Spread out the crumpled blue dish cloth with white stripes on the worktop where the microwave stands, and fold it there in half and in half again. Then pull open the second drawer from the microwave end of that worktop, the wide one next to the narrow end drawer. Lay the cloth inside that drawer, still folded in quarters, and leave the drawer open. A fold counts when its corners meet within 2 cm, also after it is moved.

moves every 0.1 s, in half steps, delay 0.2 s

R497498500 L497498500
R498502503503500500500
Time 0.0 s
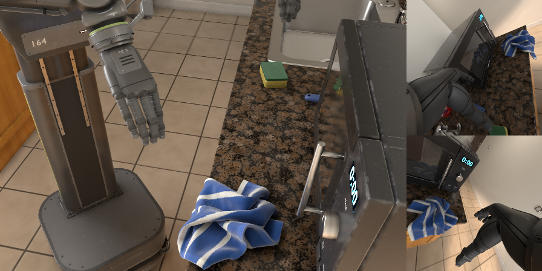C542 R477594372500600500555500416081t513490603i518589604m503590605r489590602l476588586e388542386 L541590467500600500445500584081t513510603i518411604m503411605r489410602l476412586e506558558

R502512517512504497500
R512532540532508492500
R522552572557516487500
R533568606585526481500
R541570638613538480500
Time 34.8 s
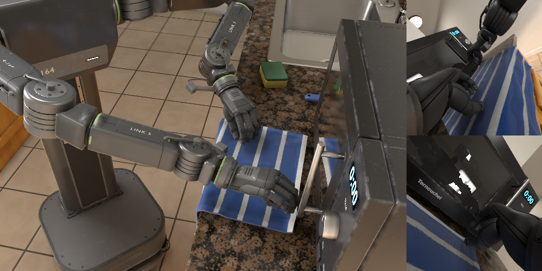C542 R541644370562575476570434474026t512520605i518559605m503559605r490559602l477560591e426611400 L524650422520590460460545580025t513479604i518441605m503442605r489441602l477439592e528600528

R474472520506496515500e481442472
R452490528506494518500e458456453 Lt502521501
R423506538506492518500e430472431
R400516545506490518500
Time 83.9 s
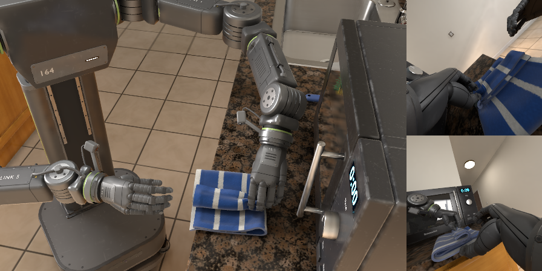C542 R481644377593527524535449422060t513503605i518575605m503576605r490576602l477576591e358651390 L528647372494598480528521594000t515463603i518449607m503452606r489460603l476458592e525603475

L497496500510498497500
L497492500521498493500
L497490498527496491500
L497488498530496491500
L495490496530496491500
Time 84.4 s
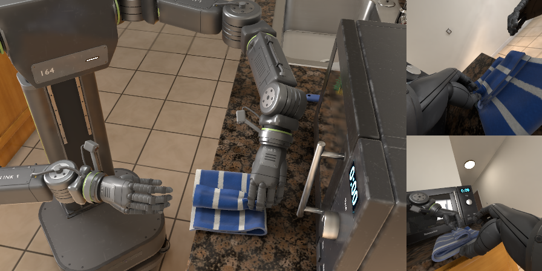C542 R481644377593527524535449422060t513503605i518575605m503576605r490576602l477576591e358651390 L528647372496599488528513595000t515463603i518449607m503452606r489460603l476458592e524601472

L497490498530496491500
L498490496529496490500
L498492496527496491500
L497494495526496493500l501501500
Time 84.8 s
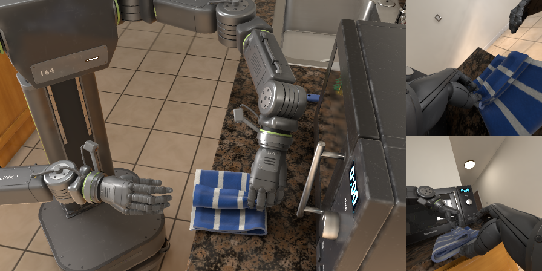C542 R481644377593527524535449422060t513503605i518575605m503576605r490576602l477576591e358651390 L528646372500600504526496596000t515464603i518450607m503453606r489460603l476458592e519597465

L497494495526494493500
L495496493523494493500
L496496492523494493500
L496496492522494495500
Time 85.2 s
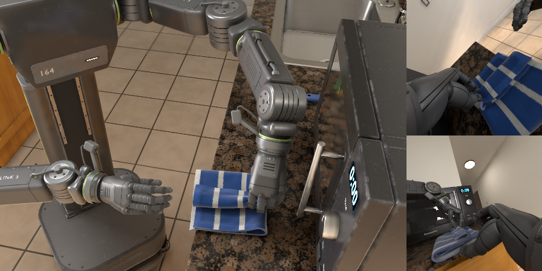C542 R481644377593527524535449422060t513503605i518575605m503576605r490576602l477576591e358651390 L528645371503599516524484596000t515464603i518450607m503453606r489460603l477459592e515595459

L495496493521496493500
L494496495
L494496501508498496500t504464475
hold
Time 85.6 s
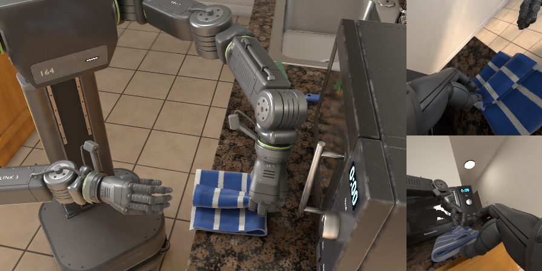C542 R481644377593527524535449422060t513503605i518575605m503576605r490576602l477576591e358651390 L528645370506596528520471594000t515464603i519450606m503453606r489460603l477459592e504595448

hold
hold
hold
hold
hold
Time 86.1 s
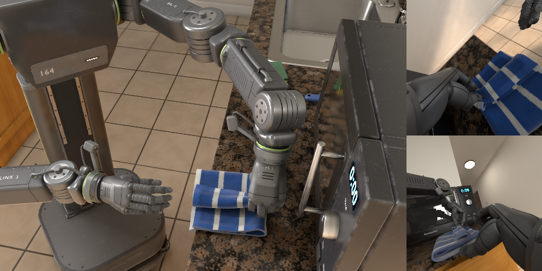C542 R481644377593527524535449422060t513503605i518575605m503576605r490576602l477576591e358651390 L527644370506595530519469593000t515464603i519450606m503453606r489460603l477459592e503595446

hold
L497500507
hold
hold
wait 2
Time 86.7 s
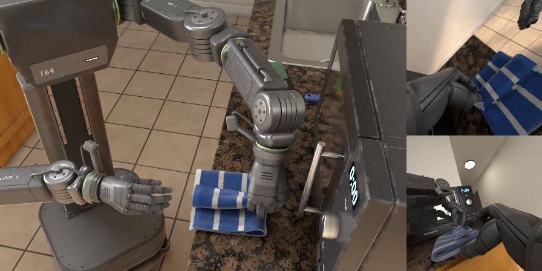C542 R481644377593527524535449422060t513503605i518575605m503576605r490576602l477576591e358651390 L527644370506595530519469593000t515464603i519450606m503453606r489460603l477459592e504595447

hold
R517500491500512500500t500495500i500505500m500505500r500505500l500506498
R536500477500522500500
R551502469500530500500i500504500
R556500468500530500500e572514509
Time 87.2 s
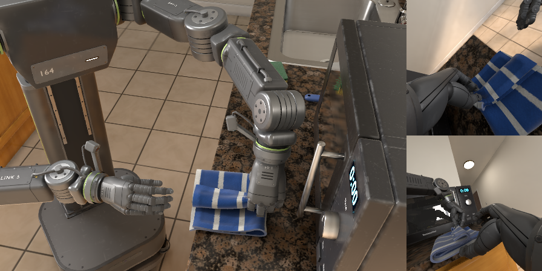C542 R483644376594527520532449420067t512499605i518579606m503579605r490580602l477579590e360652390 L527644370506595530519469593000t515464603i519450606m503453606r489460603l477459592e504595447

R552500473500526500500e568510508
R549498477500520500500e563504507
R545498482e556502507
R541498487e550498504
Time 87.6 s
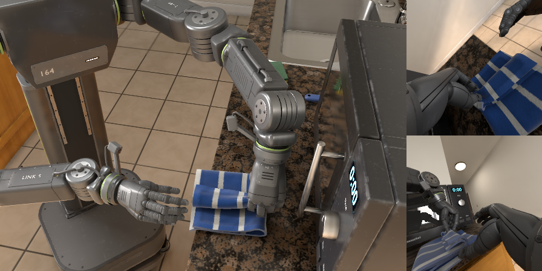C542 R492644371596526507520449417070t512498604i518580606m503581605r490581602l477580590e371654392 L527645370506595530519469593000t515464603i519450606m503453606r489460603l477459592e504595447

R537498492
R535498495
R531496497
R525494497
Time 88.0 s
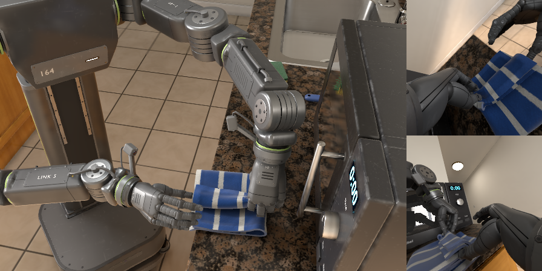C542 R498644368596526505518449416070t512498604i518580606m503581605r490581602l477580590e378653393 L527645370506595530519469593000t515464603i519450606m503453606r489460603l477459592e504595447

R518488499
R512480502
R507472501
R506468499
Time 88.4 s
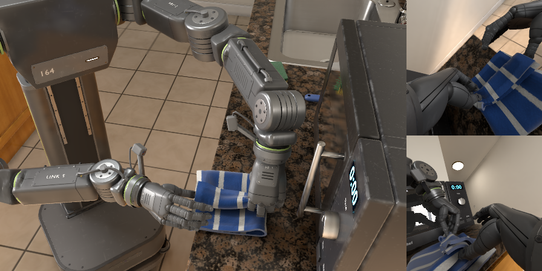C542 R502643368596527504518449416070t512498604i518580606m503581605r490581602l477580590e381652393 L527645370506595530519469593000t515464603i519450606m503453606r489460603l477459592e504595447

R502468494
R502472488
R499476482
R499484476
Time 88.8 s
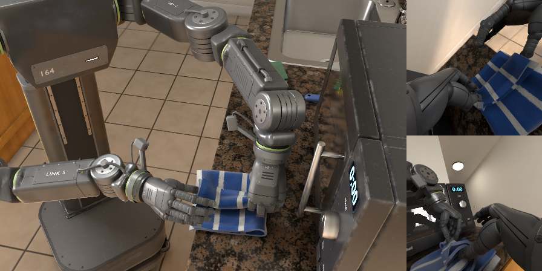C542 R503638367596526504518449416070t512498604i518580606m503581605r490581602l477580590e382650390 L527645370506595530520469593000t515464603i519450606m503453606r489460603l477459592e504595447

R497492472
R497500469e503490493
R495506468e502494497
R495512468e503498500
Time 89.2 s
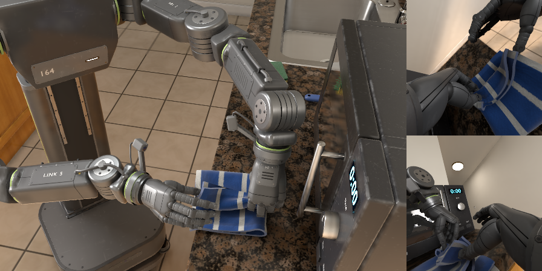C542 R503637364596527505518449416070t512498604i518580606m503581605r490581602l477580590e383648389 L527645370506595530520469593000t515464603i519450606m503453606r489460603l477459592e504595447

R494518472
R493522477
R494518485
hold
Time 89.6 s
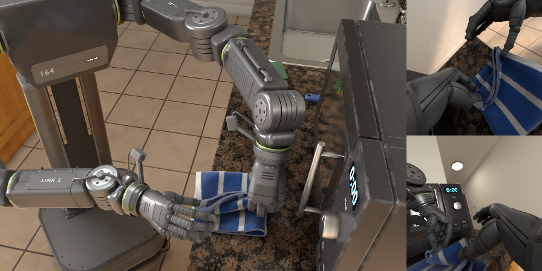C542 R502639358596526505518449416070t513498604i518580606m503581605r490581602l477580590e383648389 L527645370506595530519469593000t515464603i519450606m503453606r489460603l477459592e504595447

hold
hold
R499498502
hold
hold
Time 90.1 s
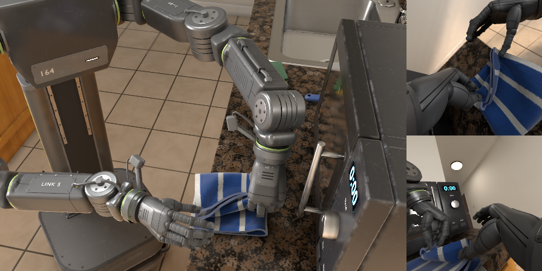C542 R502641357596526504518449416070t513498604i518580606m503581605r490581602l477580590e383649390 L527645370506595530520469593000t515464603i519450606m503453606r489460603l477459592e504595447

hold
hold
R500496503
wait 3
R498498503 Lt504465477
R496498505 Lt502474485i498519491m501508495r500496500l499496501
R497498507 Lt499496497i499504497m501497498r500488500l498488501
R497498507 L498496503499500502500t498512501i499494499m501490499r500485501l499481501
R497498507 L496494502496500502500t497516502i499493499m500490500r500485500l500487499
R495498506 L496490499493500502500t497516501i499493499m500491500r500492499l501493499
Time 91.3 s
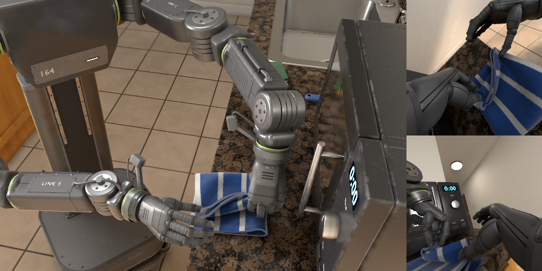C542 R502641357596527504518449416070t513498604i518580606m503581605r490581602l477580590e383649390 L527645370506595530519469593001t515464603i519449606m503452605r489456603l476455593e504595447

R496500505 L497488500490500503500t498509501i500496500m500497501l501497499
R496500505 L496486502489500501500t500502500i500499500
R496502505 L498482503486500502500t500499500m500501500e526484526
R496504505 L498474506485498503500i500501500
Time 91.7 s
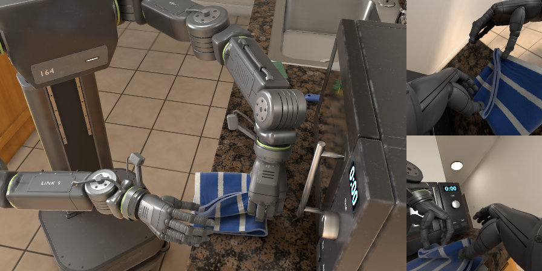C542 R501641358596527504518449416070t513498604i518580606m503581605r490581602l477580590e382649390 L527643369505596527520473594027t512481605i517441605m503441605r489442602l477441592e506595449

L498466509482498503500t500499500
R496504502 L498458509479498507500
R498504503 L498452509477498507500
R495502503 L498450509475496506500
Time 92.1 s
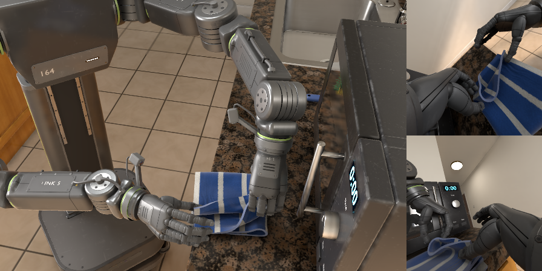C542 R501641359596527504518449416070t513498604i518580606m503581605r490581602l477580590e382650390 L527640369504598520520480596025t512480604i517442605m503442605r489442602l477440592e510592453

R492494504 L498452509476496504500
R488484506 L498454509476496504500t500503500i500497500m500497500r500496500l500497500
R481474505 L498462512476494504500t500508500i500492500m500492500r500492500l500492500
R475470508 L498466516478494503500m500493500l500493500
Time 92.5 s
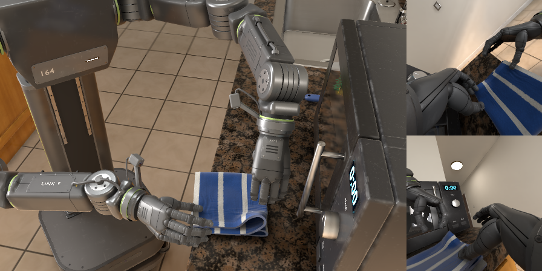C542 R501642359596527504518449416070t513498604i518580606m503581605r490581602l477580590e381650391 L527633370501600507518492598025t512479604i517442605m503442605r489442602l477440592e516589461

R466474511 L494470526479492504500
R458480515 L493474535479490504500
R447484522e449490487 L491476547480488502500
R436486528e439492490 L490478554480486502500
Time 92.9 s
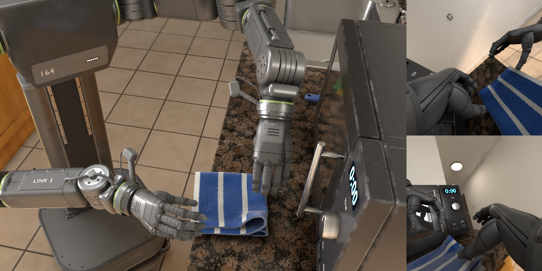C542 R498638360596527504518449416070t513498604i518580606m503581605r490581602l477580590e378648388 L527628371500600495515505599039t512487604i518435605m503435605r489435602l477433592e521587470

R424488534e425496494 L488482560482486503500
R420492536e423500500 L487484561482486503500e522486582
R439494528e442500502 L488490547488490503500
R462498518e466500504
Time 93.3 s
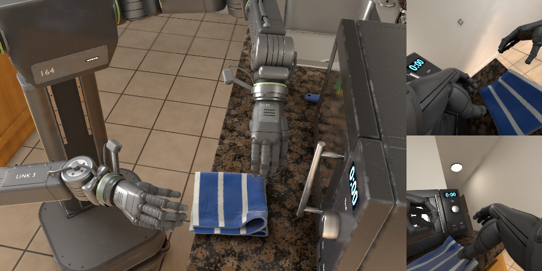C542 R487636364596527504518449416070t513498604i518580606m503581605r490581602l477580590e365647386 L526624379499599483507517598040t512487604i518434605m503434605r489434602l477432592e527585486

Re486500502
hold
hold
L498498503
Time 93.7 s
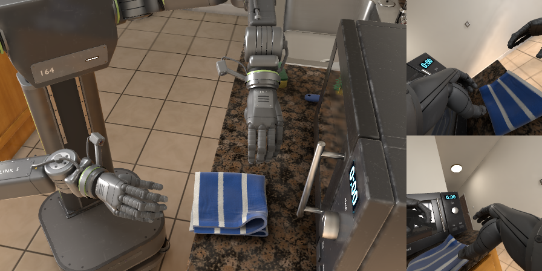C542 R481636367596527504518449416070t513498604i518580606m503581605r490581602l477580590e361647387 L525623384499598479503521598040t512487604i518434605m503434605r489434602l477432592e528583490

R498500503501500498500t500497500i500503500m500503500r500503500l499503498
R496514512515498497500t500492499i500508499m500509500r500507500l499506497
R493530522529498495500t500492499i500508499l500506497
R492544532540496491500r500506500l500506497
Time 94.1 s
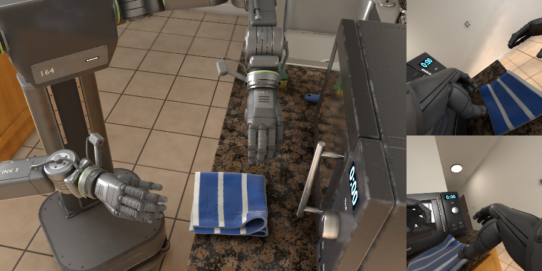C542 R481636367596526505518449416074t513496604i518583606m503582605r490583602l477581589e360648387 L525623384499598479503521598040t512487604i518434605m503434605r489434602l477432592e528583490

R493550538546496491500
R493552541549496490500
R495554542550496492500e495532532
R496554540550496492500e496532530
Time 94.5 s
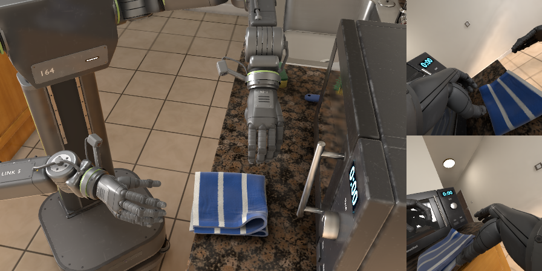C542 R480641371597522510518464408081t513490603i518588605m503589605r489590602l477587586e360652390 L525623384499598479503521598040t512487604i518434605m503434605r489434602l477432592e528584490

R498554542549496490500e498532534
R501554544549496490500e501540544
R502554545549496490500e503546554
R502554545550496492500e505548561
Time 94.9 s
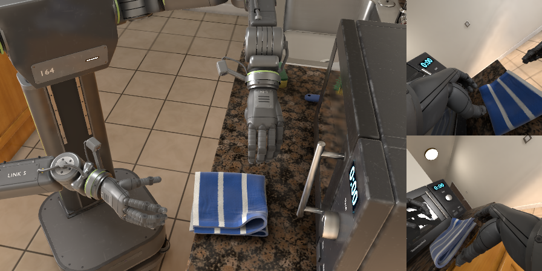C542 R480651378598512518519492402081t513490603i518588605m503589605r489590602l477588586e359658397 L525623384499598479503521598040t512487604i518434605m503434605r489434602l477432592e528583490

R504552547550496492500e509548566
R505552548549496490500e511546570
R507552546549496490500e512544571
R508552547549498490500e513538567
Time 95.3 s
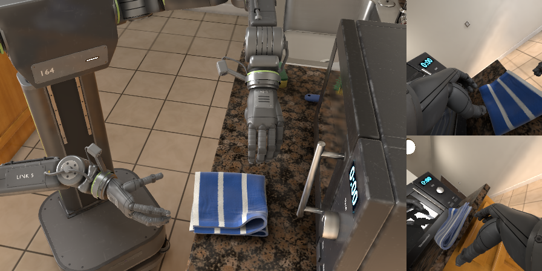C542 R480659385598502522521517404081t513490603i518588605m503589605r489590602l477588586e360666407 L525623384499598479503521598040t512487604i518434605m503434605r489434602l477432592e528583490

R510552549550498492500e514536565
R511550550550498492500e516532567
R514550550550498492500e517528562
R517550549549498490500e519522556
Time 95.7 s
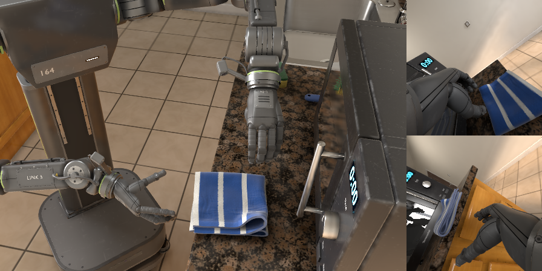C542 R482667392597491523524541412081t513490603i518588605m503589605r489590602l477588586e362672418 L525623384499598479503521598040t512487604i518434605m503434605r489434602l477432592e528584490

R518548551549498490500e522518553
R520548552549498490500e524516553
R523544552549498490500
R524544553550498492500
